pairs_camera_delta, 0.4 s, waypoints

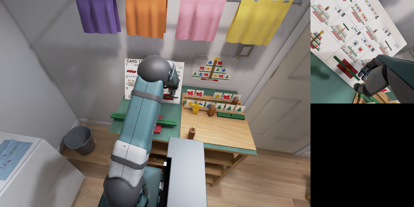R 119 -60 999, 12 69 71, 18 -72 67, 19, tips 15 30 124, 21 64 125, 4 64 125. Base. Head -80 47. Camera 1650, 0 -68 -73

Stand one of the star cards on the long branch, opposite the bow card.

position x=+0 y=+0 z=+0 thumb thumb_x=+0 thumb_y=+0 thumb_z=+0 index index_x=+0 index_y=+1 index_z=+0 middle middle_x=+0 middle_y=+1 middle_z=+0 | base forward=-93 left=+0 turn_left=+0.2
